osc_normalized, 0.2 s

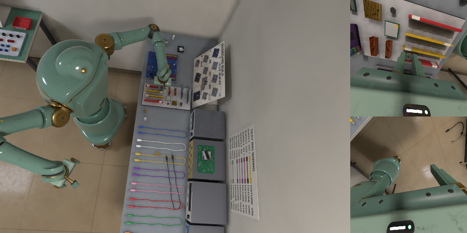R 300 -457 276, 0 0 -100, 0 -100 0, 110. L 475 263 71, 2 -2 -100, -94 -34 -1, 19. Base. Camera 647 -355 1371, 0 34 -94, 91 40 14

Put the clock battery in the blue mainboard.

[0.000, 0.000, 0.000, 0.000, 0.000, 0.000, -1.00, -0.231, 0.173, 0.004, 0.007, 0.001, 0.000, 0.72, 0.000, 0.000, 0.000]
